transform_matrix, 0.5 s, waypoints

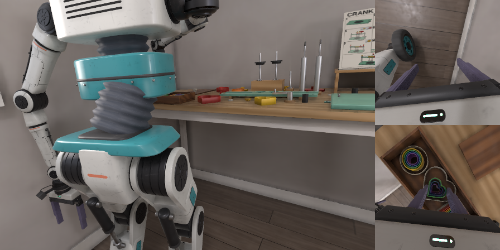R 556 132 873, 19 11 -97, 49 -87 0, 60. L 41 401 361, 0 0 -100, 0 100 0, 128. Base. Camera -530 -382 988, 91 32 -26, 31 -95 -7
right matrix: 0.850 0.490 0.195 0.556 0.478 -0.872 0.108 0.132 0.223 0.001 -0.975 0.873; gripper: 0.060
left matrix: -1.000 -0.001 0.000 0.041 -0.001 1.000 0.000 0.401 0.000 0.000 -1.000 0.361; gripper: 0.128
base: 0.000 0.000 0.000

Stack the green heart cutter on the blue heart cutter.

right matrix: 0.849 0.490 0.196 0.555 0.478 -0.872 0.109 0.132 0.224 0.001 -0.975 0.859; gripper: 0.075
